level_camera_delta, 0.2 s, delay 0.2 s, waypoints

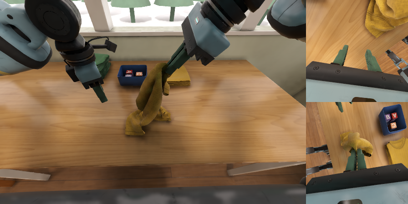R 47 147 245, -49 86 17, 3 -17 98, 4. L -180 251 252, 0 100 1, 52 1 -86, 49. Base. Head -1 50. Camera 419, 0 76 65, 100 0 0

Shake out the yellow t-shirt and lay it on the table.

R498425516509500527502 L500500500500500500500 B500500500
